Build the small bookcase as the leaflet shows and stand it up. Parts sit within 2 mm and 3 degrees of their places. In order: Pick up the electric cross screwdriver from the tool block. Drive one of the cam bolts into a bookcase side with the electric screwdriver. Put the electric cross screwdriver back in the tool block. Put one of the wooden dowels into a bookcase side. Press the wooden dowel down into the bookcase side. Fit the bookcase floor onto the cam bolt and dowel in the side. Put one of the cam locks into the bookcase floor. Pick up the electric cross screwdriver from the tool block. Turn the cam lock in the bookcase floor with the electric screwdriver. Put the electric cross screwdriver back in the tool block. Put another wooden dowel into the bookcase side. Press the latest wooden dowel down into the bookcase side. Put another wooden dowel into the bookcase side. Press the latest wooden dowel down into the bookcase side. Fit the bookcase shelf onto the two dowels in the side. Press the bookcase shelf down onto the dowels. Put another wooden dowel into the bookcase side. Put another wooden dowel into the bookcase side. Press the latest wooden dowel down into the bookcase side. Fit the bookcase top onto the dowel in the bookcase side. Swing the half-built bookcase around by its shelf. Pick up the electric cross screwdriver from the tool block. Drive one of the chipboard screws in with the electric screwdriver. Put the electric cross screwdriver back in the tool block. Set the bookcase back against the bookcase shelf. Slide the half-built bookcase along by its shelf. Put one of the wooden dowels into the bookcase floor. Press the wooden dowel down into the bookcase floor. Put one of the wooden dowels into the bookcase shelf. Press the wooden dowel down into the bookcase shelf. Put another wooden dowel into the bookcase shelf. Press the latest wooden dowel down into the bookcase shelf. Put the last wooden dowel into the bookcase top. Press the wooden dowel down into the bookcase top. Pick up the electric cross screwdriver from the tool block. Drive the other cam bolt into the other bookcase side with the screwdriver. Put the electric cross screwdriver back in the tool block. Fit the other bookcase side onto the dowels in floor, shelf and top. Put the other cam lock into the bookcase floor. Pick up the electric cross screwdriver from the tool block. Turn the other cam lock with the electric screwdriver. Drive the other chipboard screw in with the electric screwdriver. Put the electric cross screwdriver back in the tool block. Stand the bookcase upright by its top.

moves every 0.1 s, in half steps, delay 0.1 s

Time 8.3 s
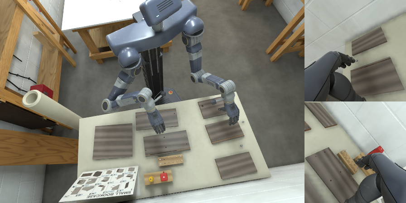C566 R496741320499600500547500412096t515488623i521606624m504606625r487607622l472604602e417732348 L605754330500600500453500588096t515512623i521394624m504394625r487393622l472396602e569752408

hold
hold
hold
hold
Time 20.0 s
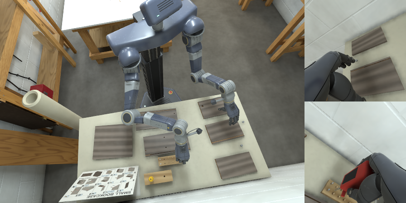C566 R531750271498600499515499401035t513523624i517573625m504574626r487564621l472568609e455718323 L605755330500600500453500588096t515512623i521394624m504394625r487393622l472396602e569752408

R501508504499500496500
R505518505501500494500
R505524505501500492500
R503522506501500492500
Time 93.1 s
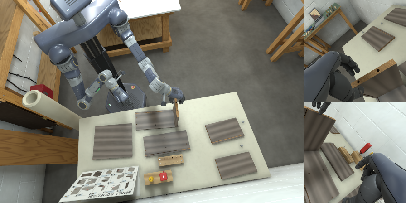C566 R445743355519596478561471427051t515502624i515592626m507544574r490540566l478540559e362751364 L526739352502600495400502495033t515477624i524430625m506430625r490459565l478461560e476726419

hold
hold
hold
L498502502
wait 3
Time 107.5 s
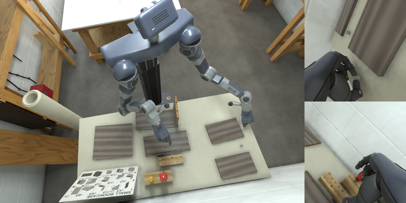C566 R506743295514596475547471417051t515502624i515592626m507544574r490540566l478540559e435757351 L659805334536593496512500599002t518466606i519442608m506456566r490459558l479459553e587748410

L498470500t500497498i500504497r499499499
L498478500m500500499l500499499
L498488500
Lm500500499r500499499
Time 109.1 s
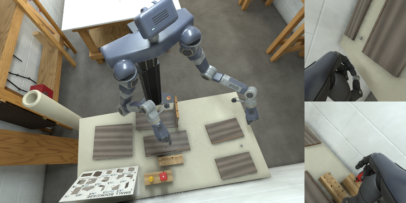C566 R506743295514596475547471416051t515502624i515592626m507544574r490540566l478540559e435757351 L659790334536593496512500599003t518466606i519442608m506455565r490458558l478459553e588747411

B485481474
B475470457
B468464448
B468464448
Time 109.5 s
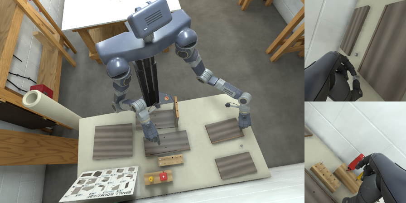C566 R478743296511596474537471412051t515502624i515592626m507544574r490540566l478540559e414757362 L634791318535593492523500597003t518466606i519442608m506455565r490458558l478459553e572748403

B473469456
B483479471
B493492488
hold
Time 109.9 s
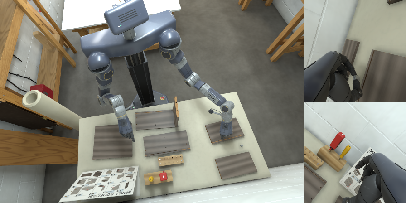C566 R453743302510596472528471409051t515502624i515592626m507544574r490540566l478540559e397757371 L610789308535593489532500595003t518466606i519442608m506455565r490458558l478459553e558747397

hold
hold
hold
hold
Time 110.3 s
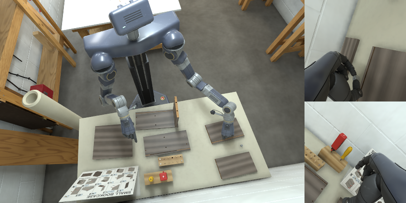C566 R456743301509596473529471409051t515502624i515592626m507544574r490540566l478540559e398757371 L613791308534593489532500595003t518466606i519442608m506455565r490458558l478459553e559747398

hold
hold
hold
hold
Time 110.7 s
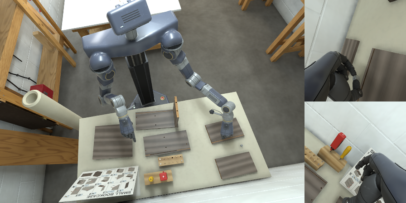C566 R455743301509596473529471409051t515502624i515592626m507544574r490540566l478540559e397757371 L612790308534593489532500595003t518466606i519442608m506455565r490458558l478459553e559747398

R514516514505502491500t500506500i500496500 L482496519499500510500
R529532524508502485500t500513500i500489500 L468496533499500520500
R534536528508502483500i500489500e554520573 L467496537499498522500
R533530524508502483500t500505500i500496500e534510558 L470498534501498520500l501500500
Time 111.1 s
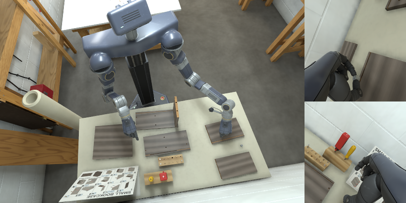C566 R461749305517596477525473407037t515512624i515583626m507544574r490540566l478540559e405760382 L607790313523597488531504595003t518466606i519442608m506455565r490458558l478459553e557750401

R533528520508502483500t500502500i500496500e489498526 L472500530501500520500
R535534522508502483500t500503500i500496500 L468498533501500522500
R545548532511502478500t500499500i500500499e419478481 L457498542500500528500
R556558541514502472500t500501500i500499500e415470467 L448498551499498534500
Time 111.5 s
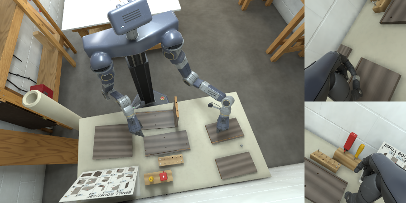C566 R470757310530594483520476405032t515515624i515579625m507544574r490540566l478540559e396758383 L599790321506599488529509595003t518466606i519442608m506455565r490458558l478459553e554752404

R560560544516504470500e430468461 L445498558499498536500t500498499i500505497
R562560544516504470500i500499500e458476469 L447498558501500536500t501497499i501506497m500500499r500500499l500499499
R564560542516504470500e479486477 L447500556501500536500t500496499r500499498
R564560540516504472500e493492479 L447500554499498536500t500495498i501507497m500500498l500499498
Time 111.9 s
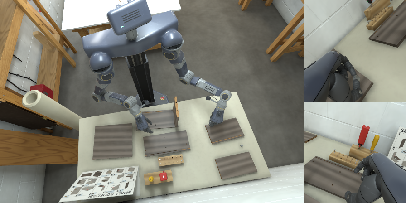C566 R485770319549587492512484402032t515515624i515579625m507544574r490540566l478540559e385753376 L587790333479597488525517595003t518466606i518442608m506455564r490458557l478458552e548756409

R566558542516504472500e506498481 L442500550499498538500i501507496
R566556542514504472500e515506488 L437502543501500538500t501494497
R566556542514504472500e523510489 L432502535501500536500
R566556542513502474500e528512486 L430502532499500536500t501496498i501506497m500499499
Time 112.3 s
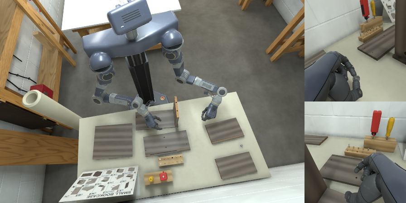C566 R501783328566575500507493401032t515515624i515579625m507544574r490540566l478540559e388754373 L572790342453587487518524596003t518466606i518442608m506456563r490457556l478458551e540759413

R564556544511502478500e536512485 L429502530499498538500t500498499i501504498m500499500
R558552541510502483500e541514490 L429504526501498538500m500500501r500500501l501501501
R547542534506502487500e538512497 L430508517501500536500m500501502
R534530526505502493500e531510502 L432516505499500536500m500501502r500501502l501501502
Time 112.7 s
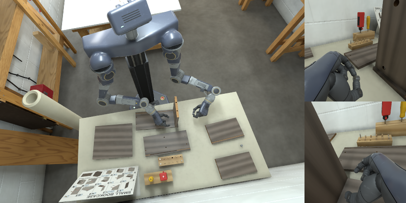C566 R514794337576565504506499400032t515515624i515579625m507544574r490540566l478540559e396756371 L556791348431571486509527596003t518466606i519442608m506455564r490457557l478459552e530761416

R516514514 L436526488499500536500
L438534472499498536500m500500501
L441536466499498536500
L443534467501498534500m500500501
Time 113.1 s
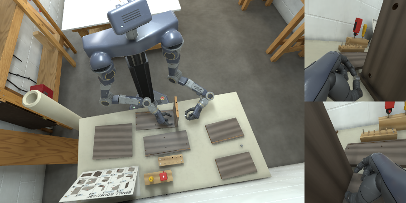C566 R516796338576565504505500400032t515515624i515579625m507544574r490540566l478540559e399757372 L542797343414548485500530596003t518466606i519442608m506456565r490458558l479459553e528761416

L454528472500498528500
R498498502500500498500 L465522480499498520500t500497498i501505497m500500499r500499499l500499499
L483510492r500499498
L494502499m500499498
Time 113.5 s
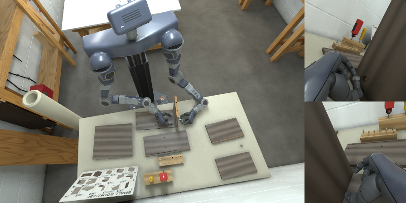C566 R516795338577564504505500400032t515515624i515579625m507544574r490540566l478540559e398757371 L534801338407534485495529595003t518466606i519442608m506456565r490457558l478459552e529761414

Lt500498499i500504498l500500499
hold
L498498500m500501501r500501501l501501501
L490498501500502500500m500501502
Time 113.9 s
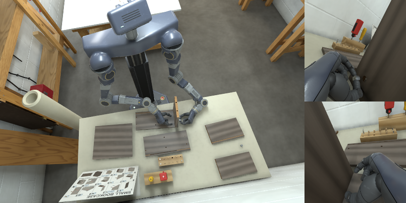C566 R516795338577564504505500400032t515515624i515579625m507544574r490540566l478540559e398757371 L534801338407535484495529595003t518466606i518442608m506455564r490457557l478459552e529761414

L482498500
L480498501
L484498502
hold
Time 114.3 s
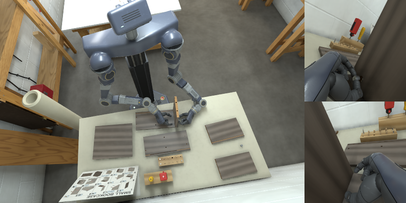C566 R516795338577564504505500400032t515515624i515579625m507544574r490540566l478540559e398757371 L530801338407534485496529596003t518466606i518442608m506456565r490458558l479459553e527761415

hold
hold
L496500501
L494502499
L492500499
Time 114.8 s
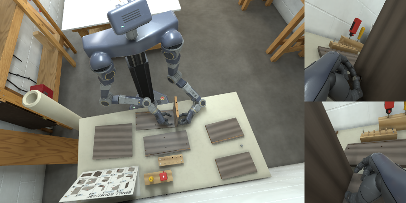C566 R516795338577564504505500400032t515515624i515579625m507544574r490540566l478540559e398757371 L530801338407534485496529596003t518466606i518442608m506456566r490458558l479459553e526761415

L492500501
L494500501
L494498501
hold
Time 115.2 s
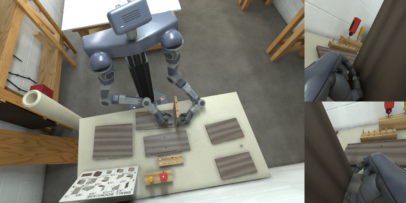C566 R516795338577564504505500400032t515515624i515579625m507544574r490540566l478540559e398757371 L528801338407534485496529596003t518466606i518442608m506456566r490458558l479459553e526761416

L496500501
L496500501
L496498503
L496498503
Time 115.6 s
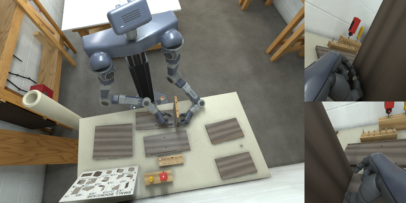C566 R516795338577564504505500400032t515515624i515579625m507544574r490540566l478540559e398757371 L528801338407535485496529596003t518466606i518442608m506456566r490458558l479459553e525761416

hold
hold
R506504499 Lt500499500i501502499
R514508500500502500500 L498500502t501500500i500501500
R516510502 L500500502t500502500i500498500
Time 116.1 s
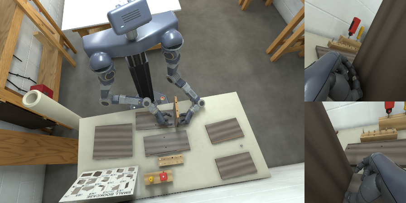C566 R517796338577564504505500400032t515515624i515579625m507544574r490540566l478540559e400758373 L528801338407534485496529596003t518467606i518442608m506456566r490458558l479459553e525761416

R515508504 L502500502t500503500i499497500
R510504503 L504500501t499505501i499496500
R506500501 L504498501t500503500
R504500501 L508498501t500501500i500497500m500500502r500500502l500500502
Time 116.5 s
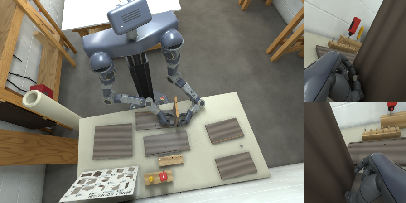C566 R521798338577564504504500400032t515515624i515579625m507544574r490540566l478540559e403759376 L529802338407534485496529596009t518471607i518438609m506456566r490458558l479459553e526761416

Rt501500500 L510498499i500498499m500501505r500501504l500501504
L507498489m500500506r500500504
Rt501499500 L502500482m500500505r500500503l500500503
L496500486t499500500m500500504r500500502l500500502
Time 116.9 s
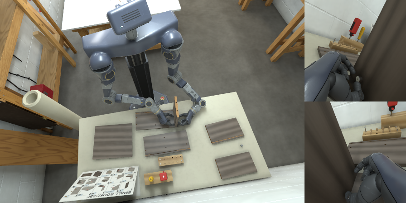C566 R521798338577564503504500400032t514515624i515579625m507544574r490540566l478540559e404759376 L530801336407534485496529596010t518471606i518436608m506456571r490459562l478460556e528761414

L491498495m500500502r500500502
Rt501500501 L488498500r500500502l500500502
L486498500m500500501
Ri500501501 L486500500r500501501l501500501
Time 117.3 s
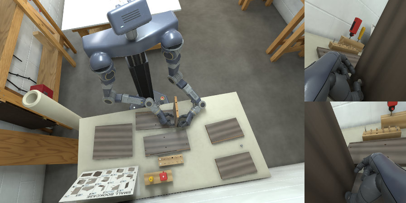C566 R521798338577564503504500400032t514514624i515579625m507544574r490540566l478540559e404759376 L529801335407534485496529596010t517471606i518435608m506456573r490459564l478460559e527761415

Rt502499500 L488500502r500501501
L488500502l501501500
L484500502t501501501
L484500502
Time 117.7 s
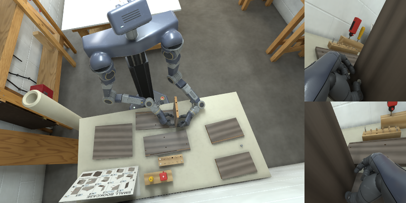C566 R521798338576564503504500400032t514515625i514579626m507544574r490540566l478540559e403759376 L527801334407535485495529595009t517470605i518435607m506457574r490460565l479461559e526761415

R503498504500498500500
R499494504t503499500i501501500 L494500503t502501502i500500501
R493490505 L504500503
R486484502 L517500504
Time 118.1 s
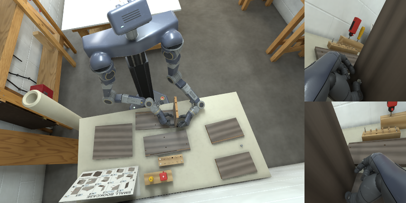C566 R520797338576565503505500400033t515514624i515580626m507544574r490540566l478540559e402759375 L527801334407534485496529596009t517470606i518435608m506457574r490460565l479461559e527761415

R478480499t500501500i500499499 L525498505
R469476498t499501500 L529498502
R466472499t498501500 L527500503t499500499
R476482501 L516498502r500500501
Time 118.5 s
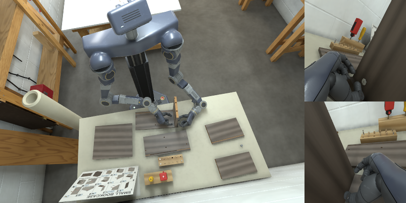C566 R515792338576564504505500400032t516514624i515579625m507544574r490540566l478540559e396756369 L533801335407534485496529596010t518471607i518435608m506457574r490460565l479461559e531760413

hold
R498498502
hold
L502498502
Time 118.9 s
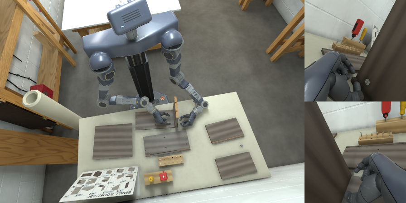C566 R513791338576564504505500400032t515514624i515579625m507544574r490540566l478540559e395755368 L534801335407534485496529596010t517471606i518435608m506457574r490460566l479461559e531760412

L521488503
L541478503
L539466503
L525462503
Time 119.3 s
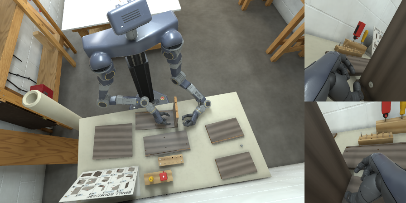C566 R513791338576564504505500400032t515514624i515579625m507544574r490540566l478540559e395755368 L541797335407534485495529596010t517471606i518435608m506457574r490460566l479461559e534760411

L510474503
hold
hold
hold
hold
